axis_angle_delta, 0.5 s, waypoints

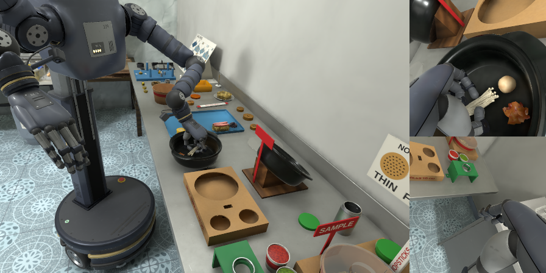R 455 -423 264, 0 0 -100, 100 0 0, 96, tips 15 -12 123, 21 106 124, 4 106 125, -13 107 122, -28 104 102. L 512 48 17, -1 0 -100, -100 -3 1, 6, tips 17 -31 106, 18 -60 107, 7 -44 67, -10 -41 60, -22 -40 54. Base. Camera 898 -672 582, -37 77 -51, 88 48 8

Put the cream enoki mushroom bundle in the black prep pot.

right position: 0.0 0.0 0.0
left position: -0.1 0.0 -1.4; rotation: -0.65 -0.60 0.46 0.3; gripper: 0.4; thumb: 0.0 -0.1 -0.1; index: 0.0 0.2 -0.1; middle: 0.0 0.0 0.0; ring: 0.0 0.0 0.0; little: 0.0 0.0 0.0
base: 0.0 0.0 0.0
